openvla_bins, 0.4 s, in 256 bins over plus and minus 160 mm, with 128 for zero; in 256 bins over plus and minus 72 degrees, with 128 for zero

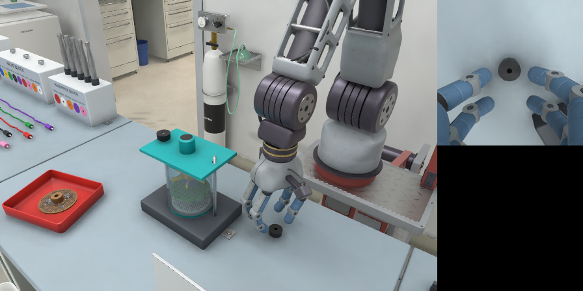R 106 141 667, 0 84 54, -91 23 -36, 38, tips 19 -27 147, 18 27 147, -18 27 147, -18 -27 146. Base. Camera 511, 0 -85 -53

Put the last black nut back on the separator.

128 139 135 128 128 128 46 128 135 128 128 122 128 128 123 128 128 134 128 128 128 128
